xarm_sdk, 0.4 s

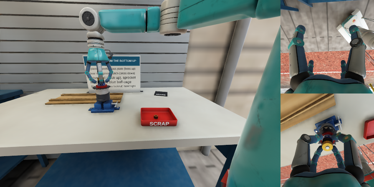R 552 -238 142, 0 0 -100, -94 34 0, 35, tips 0 -24 123, 24 0 123, 0 25 123, -24 0 123. L 471 249 130, 0 0 -100, 0 -100 0, 126, tips 0 73 123, 73 0 123, 0 -73 123, -73 0 123. Base. Head -46 18. Camera 142 -67 217, 66 -68 -32, -72 -70 0
right.set_servo_cartesian([552.0, -238.3, 141.9, 179.7, 0.2, -109.8])
right.set_gripper_position(239)
right.move_thumb(0.0, -24.3, 122.9)
right.move_index(24.0, 0.0, 122.7)
right.move_middle(0.0, 24.5, 123.2)
right.move_ring(-24.2, 0.0, 122.7)
left.set_servo_cartesian([471.4, 249.1, 130.4, 180.0, 0.1, 0.0])
left.set_gripper_position(850)
left.move_thumb(0.0, 72.7, 123.1)
left.move_index(72.8, 0.0, 123.1)
left.move_middle(0.0, -72.8, 123.1)
left.move_ring(-72.8, 0.0, 123.1)
base.move(0.0, 0.0, 0.0)
head.move(-45.7, 18.4)

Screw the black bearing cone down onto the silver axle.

right.set_servo_cartesian([552.1, -238.3, 142.3, 179.8, 0.2, -110.0])
right.set_gripper_position(174)
right.move_thumb(0.0, -20.3, 122.9)
right.move_index(20.0, 0.0, 122.7)
right.move_middle(0.0, 19.5, 123.2)
right.move_ring(-20.2, 0.0, 122.7)
